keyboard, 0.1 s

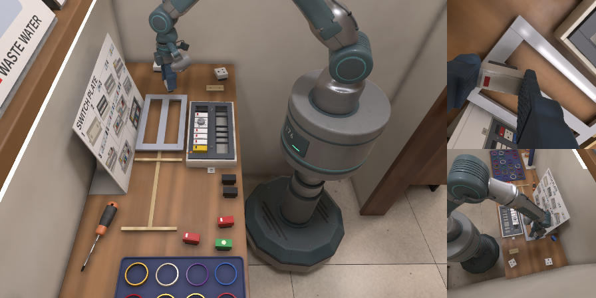R -160 783 960, 2 100 -8, 43 -8 -90, 43. Base. Camera 1731, 3 76 65, 100 -4 0

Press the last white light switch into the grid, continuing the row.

> d18 s11 q9 x9
